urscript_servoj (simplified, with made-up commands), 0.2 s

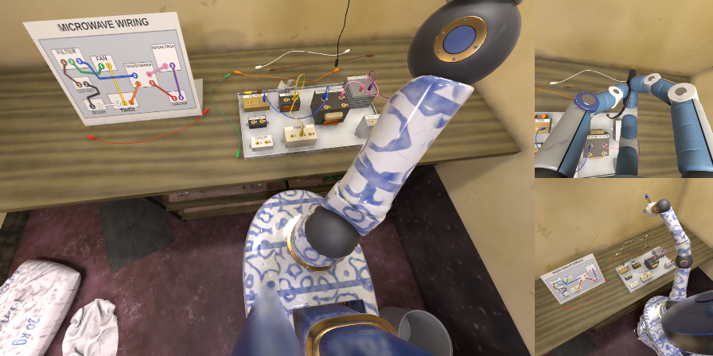R joints -133 -32 -96 42 -58 80 117, 643 -137 1347, 74 -17 -65, -33 -94 -12, 3, tips 0 -2 147, 17 7 144, 2 9 147. Torso joints 454. Base. Head -7 66. Camera -1 145 1455, 41 -5 -91, -12 -99 0
servoj([-2.3294, -0.5662, -1.6737, 0.7266, -1.0179, 1.3876, 2.0428])
rq_move(249)
set_thumb([0.000, -0.002, 0.147])
set_index([0.017, 0.007, 0.144])
set_middle([0.002, 0.009, 0.147])
set_torso([0.454])
set_base([0.000, 0.000, 0.0000])
set_head([-0.1205, 1.1495])

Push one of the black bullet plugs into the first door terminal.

servoj([-2.3288, -0.5669, -1.6732, 0.7254, -1.0172, 1.3880, 2.0414])
rq_move(250)
set_thumb([0.000, 0.005, 0.143])
set_index([0.013, 0.007, 0.143])
set_middle([0.006, -0.003, 0.142])
set_base([-0.001, 0.006, 0.0000])
